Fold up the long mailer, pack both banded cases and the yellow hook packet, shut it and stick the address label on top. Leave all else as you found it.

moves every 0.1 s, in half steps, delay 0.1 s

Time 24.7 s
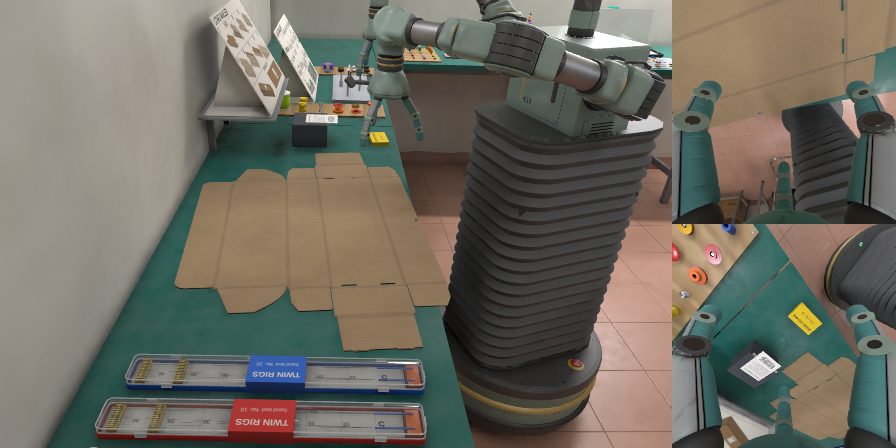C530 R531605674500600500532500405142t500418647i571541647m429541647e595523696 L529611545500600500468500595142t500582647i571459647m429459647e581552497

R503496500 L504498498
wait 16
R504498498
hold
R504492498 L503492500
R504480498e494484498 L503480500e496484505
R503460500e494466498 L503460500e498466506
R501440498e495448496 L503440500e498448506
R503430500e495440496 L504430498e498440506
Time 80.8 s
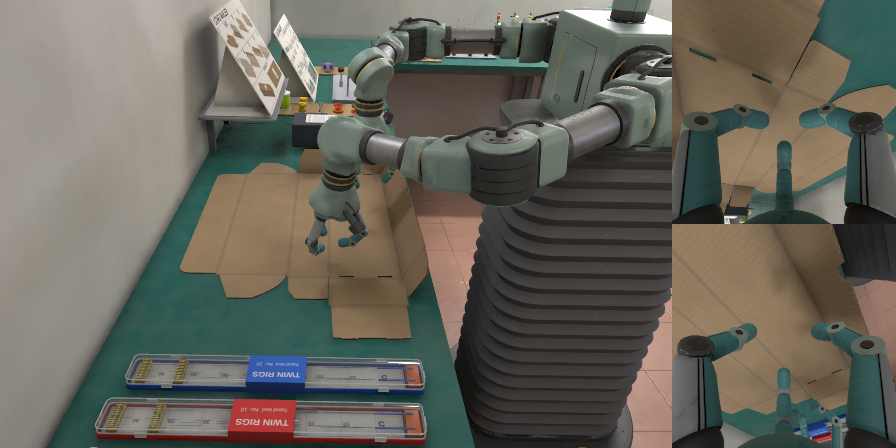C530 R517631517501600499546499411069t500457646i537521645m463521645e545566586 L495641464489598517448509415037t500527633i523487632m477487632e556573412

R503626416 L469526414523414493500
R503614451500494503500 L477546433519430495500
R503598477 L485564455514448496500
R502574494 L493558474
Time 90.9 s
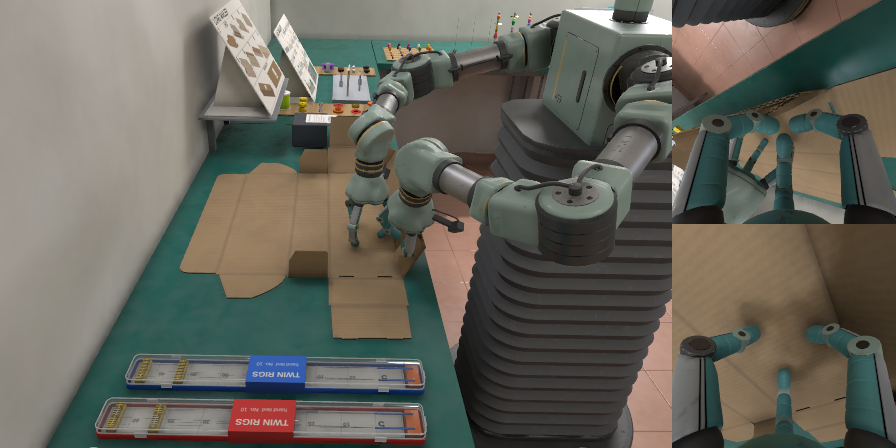C530 R516656502499600499551500414063t500462645i532518644m462522645e546584566 L535643474500591542501542409014t500515633i512492632m487492633e575584392

L454456448
L460440435
L475424432
L498422450i500501499
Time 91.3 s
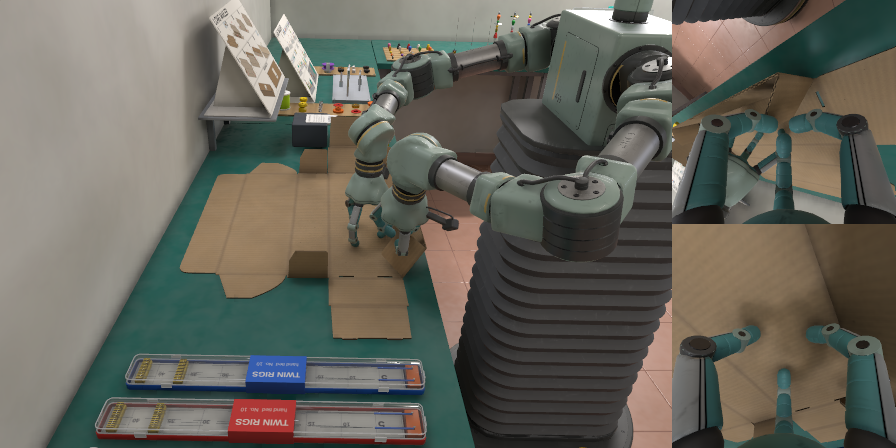C530 R516656502499600499551500414063t500462645i532518644m462522645e546584566 L530638468500591542501542409015t500515633i513491634m487493633e576580391

L521436483
L556464516
L595492537
L628524545e536514477
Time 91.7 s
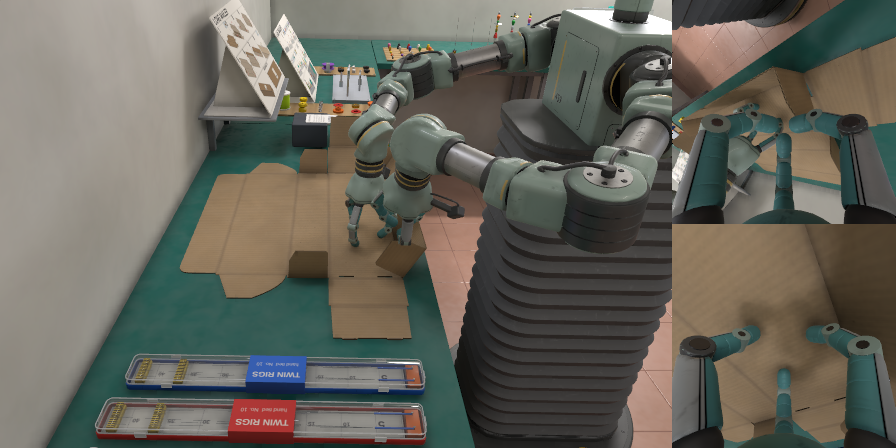C530 R516656502499600499551500414063t500462645i532518644m462522645e546584566 L531629463499590543501543410014t500515633i513492633m487493633e579575387

L646550541e543526478
L626574534e538538484
L584592523e527548495
L520584513e504542508
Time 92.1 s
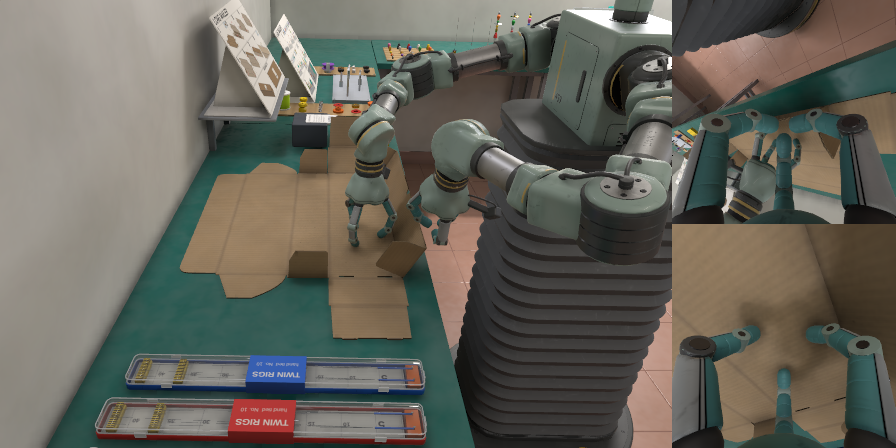C530 R516656502499600499551500414063t500462645i532518644m462522645e546584566 L550634469499591542501542409014t500515633i513492633m487493633e585578384

L455556508e478526521
L418522504
L409496502
L423492500m494500503
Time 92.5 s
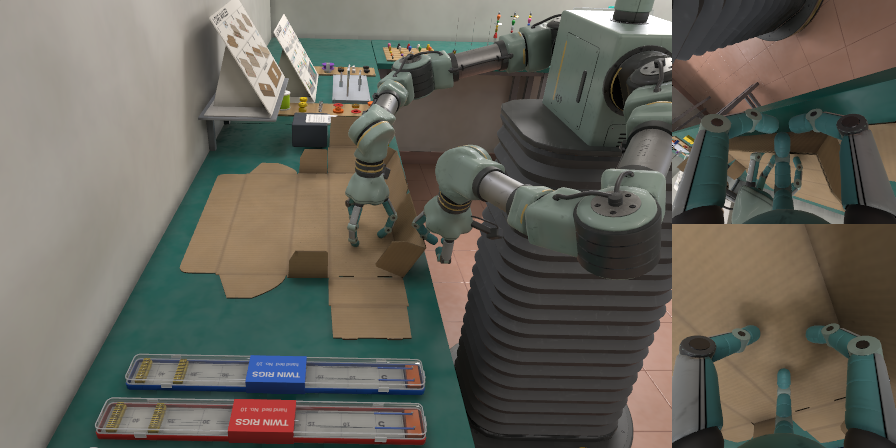C530 R516656502499600499551500414063t500461645i532518644m462522645e546584566 L550644471499590543501543410011t500515633i513492633m494492630e584583385

L445498502m491499505
L478500498m489500506
L516494492m487500507
L542482469m484500509
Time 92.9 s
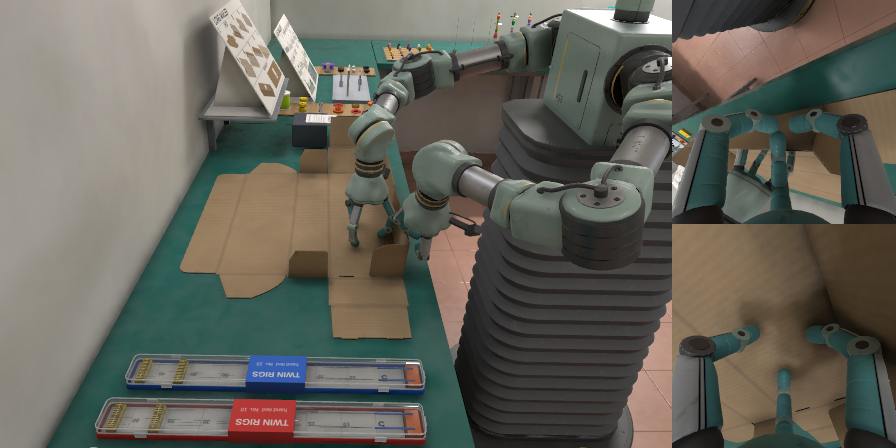C530 R516656502499600499551499414064t500461645i532518644m462522645e546584565 L541642470499590543500543410011t500515633i513492633m497491627e581582388

L551464436m485501508
L545458424m489504504
L532464441m498503500
Lm505501497
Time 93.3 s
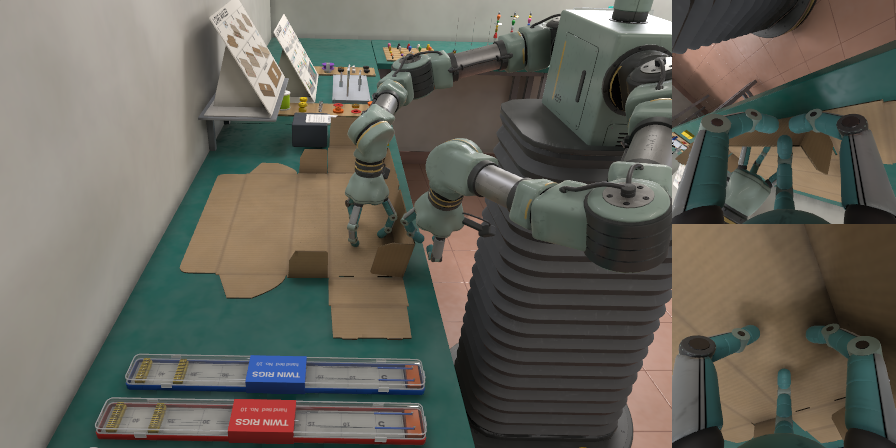C530 R516656502499600499551500414064t500461645i532518644m462522645e546583566 L547639463499590543501543410018t500515633i513492633m481492636e588579382

Lm507500497
hold
Lm503500499
Lm501500499
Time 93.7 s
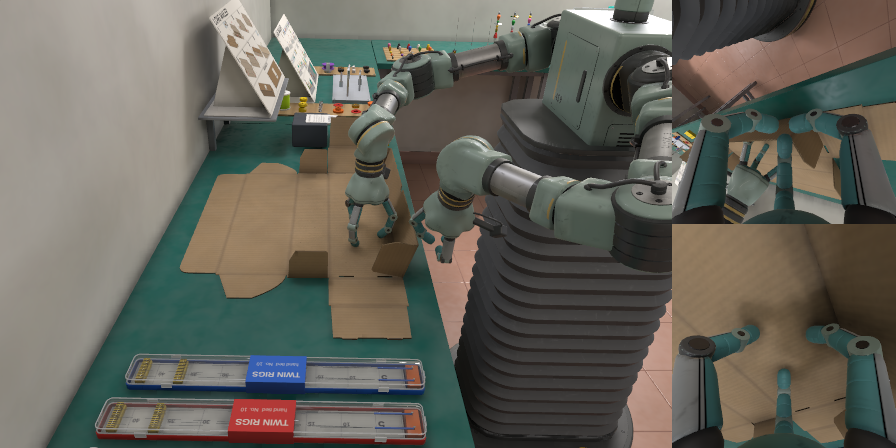C530 R516656502499600499551500414064t500461645i532518644m462522645e546584566 L549636459500590543501543410015t500515633i513492633m486493634e592577379

L485496480496500499500t500508500i507496500m493496499
L458494441490500500500t500512500i510495499m490494499
L430494404483500499500t500510500i509495500
L412494379479500501500m495497500
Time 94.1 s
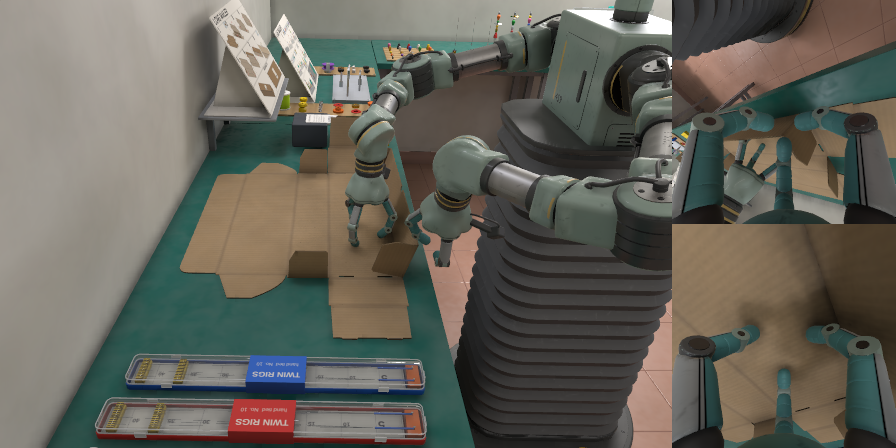C530 R516656502499600499551500414064t500461645i532518644m462522645e546584566 L546636455500592540501540408030t500524633i520489632m480489632e592576379

L404502373477500500500
L400516375474500500500
L401536383473500499500
L405558392472500500500
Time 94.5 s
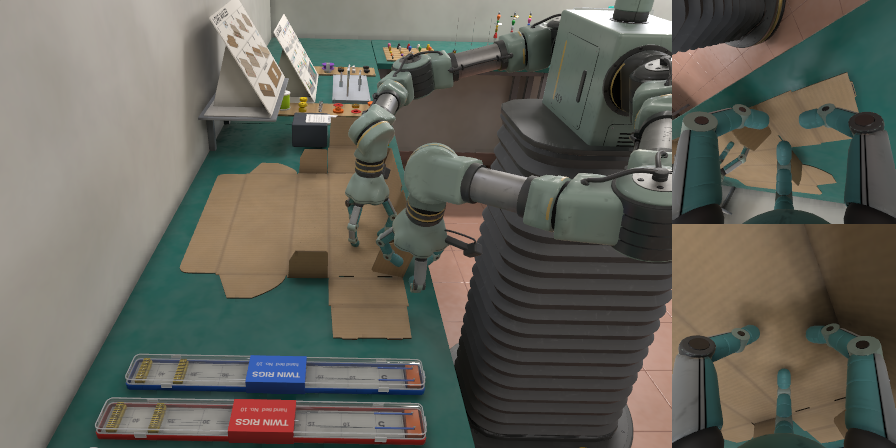C530 R516656502499600499551500414064t500461645i532518644m462522645e546584566 L531637436500596530501530404037t500527633i523487633m477487632e590573380

L421574412476500501500e451514533
L449586442
L472578470
L490552490494500501500
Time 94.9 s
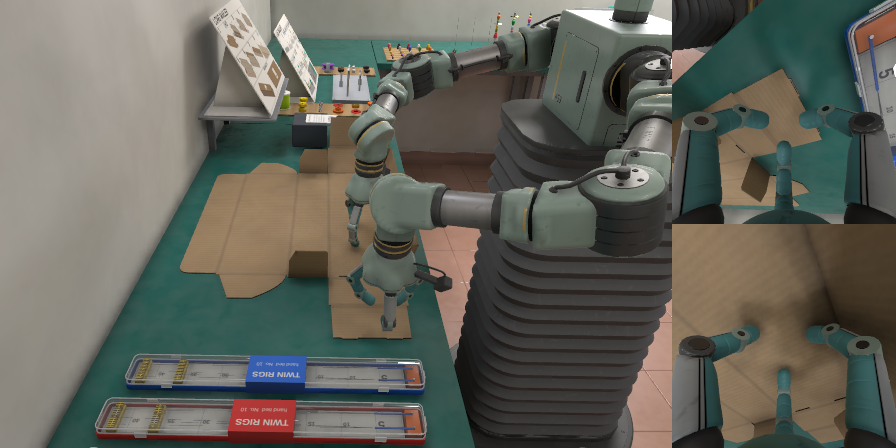C530 R516656502499600499551500414064t500461645i532518644m462522645e546584566 L520648422500598519501519402037t500527633i523487633m477487632e583574384

L497526498
hold
hold
hold
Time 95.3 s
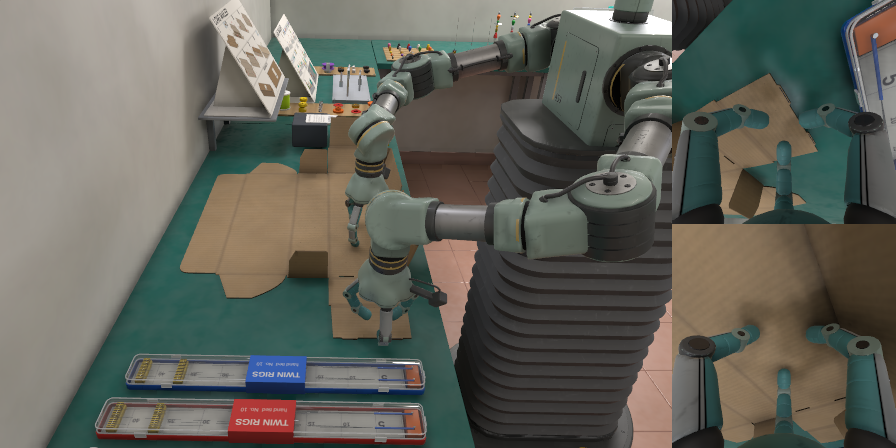C530 R516656502499600499551500414064t500461645i532518644m462522645e546584566 L519653421500598517501517402037t500527633i523487633m477487632e582577385

hold
hold
hold
L499498504
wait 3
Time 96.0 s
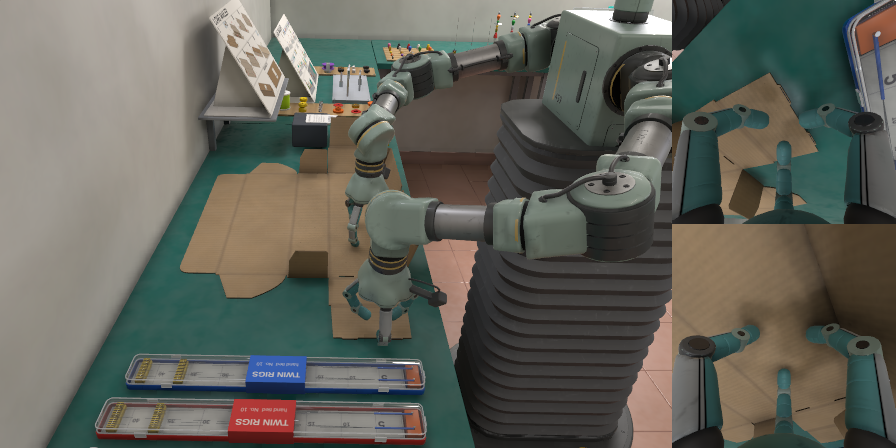C530 R516656502499600499551500414064t500461645i532518644m462522645e546584566 L519653422500599517501517401037t500527633i523487633m477487632e582577386

hold
L506516502
L508532503
L509536507
L504526511
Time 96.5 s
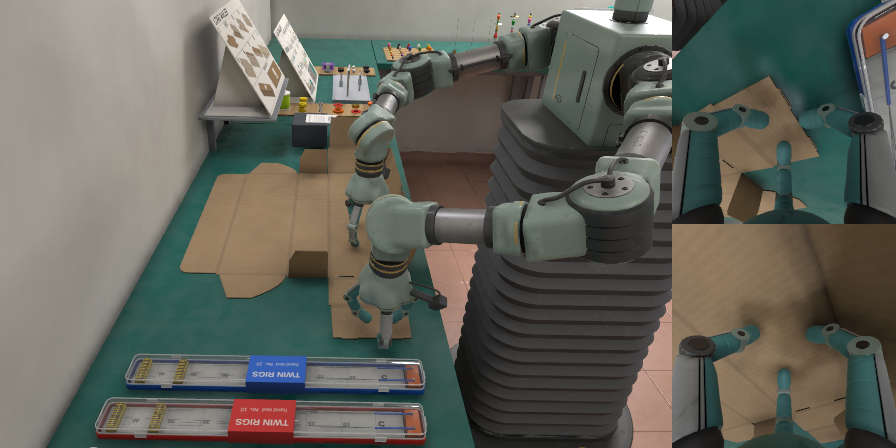C530 R516656502499600499551500414064t500461645i532518644m462522645e546584566 L519656422500599517501517401037t500527633i523487633m477487632e582578386

L502512514
L502504517
L502500517
L502500514
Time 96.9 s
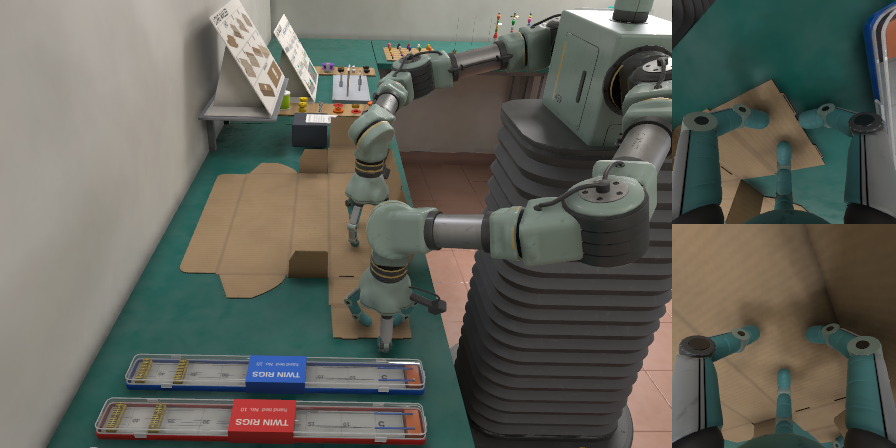C530 R516656502499600499551500414064t500461645i532518644m462522645e546584566 L520659424500599517501517401037t500526633i523487633m477487632e582580386

hold
hold
Lt500499500
L501500506
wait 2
L502488504513500500500
